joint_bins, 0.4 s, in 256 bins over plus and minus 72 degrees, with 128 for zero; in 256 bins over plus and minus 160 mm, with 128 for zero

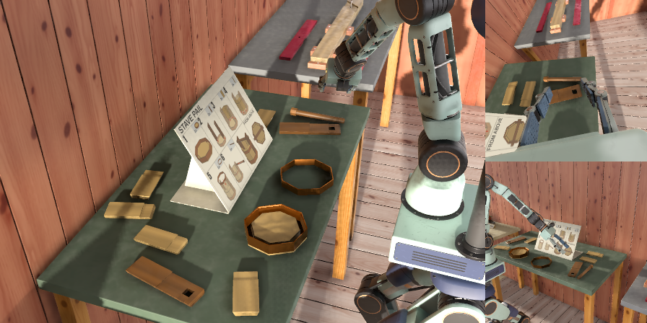R joints -9 11 -49 131 -85 14 -64, 374 -390 1015, 27 -67 -70, -95 -31 -6, 71. Torso joints 321. Base. Camera 25 1205 1856, 32 -76 -57, -93 -37 -3

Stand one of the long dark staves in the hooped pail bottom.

146 135 136 123 90 107 124 130 128 128 128 128
